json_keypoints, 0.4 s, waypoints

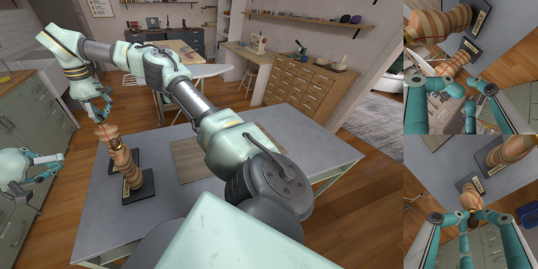R 625 -269 276, 0 0 -100, 21 98 0, 12, tips 0 -11 142, 11 12 144, -10 -11 138. L 559 -74 244, 24 -59 -77, -29 71 -64, 9, tips 0 0 147, 17 -9 108, -16 -10 108. Base. Head -59 42. Camera 68 -74 601, 38 -63 -67, -86 -52 0
{"right": {"points": [625.2, -269.1, 395.8, 621.6, -284.6, 275.7, 628.5, -252.9, 275.8], "thumb": [0.0, -11.3, 142.0], "index": [11.4, 11.7, 144.2], "middle": [-10.3, -11.0, 138.0]}, "left": {"points": [530.6, -3.2, 336.0, 555.3, -64.0, 234.5, 563.7, -84.9, 253.3], "thumb": [0.0, -0.1, 146.9], "index": [16.6, -9.4, 108.4], "middle": [-16.2, -9.5, 107.9]}, "base": [0.0, 0.0, 0.000], "head": [-1.026, 0.735]}

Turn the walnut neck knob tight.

{"right": {"points": [629.2, -266.9, 396.6, 623.8, -292.7, 276.6, 634.8, -240.7, 276.6], "thumb": [0.0, -26.6, 145.2], "index": [24.8, 12.5, 145.5], "middle": [-24.4, 14.3, 145.9]}, "left": {"points": [533.2, -2.8, 334.6, 557.2, -63.9, 233.0, 565.8, -85.4, 252.5], "thumb": [0.0, -0.9, 146.8], "index": [16.5, -9.8, 108.2], "middle": [-15.9, -9.2, 108.4]}, "base": [0.4, 0.2, 0.001]}
